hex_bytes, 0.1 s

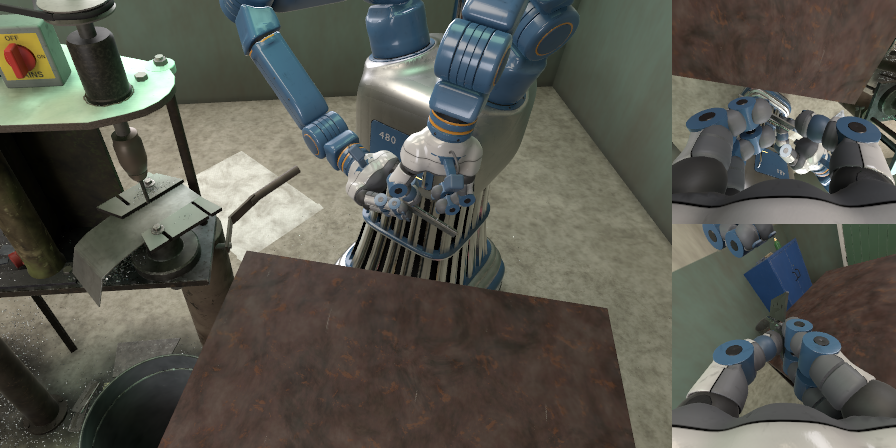R 111 585 630, 61 10 -79, -71 52 -48, 0, tips 0 -11 115, 15 6 119, -15 7 119. L 132 495 547, -12 99 -2, -99 -12 -6, 19, tips 0 21 108, 15 -20 109, -15 -20 109. Camera 771, 0 71 71, 100 0 0

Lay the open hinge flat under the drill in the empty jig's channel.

7F78007B47BF6F991AFFF800800800800800800800800800800800800800800800D65800800800800800800800800800
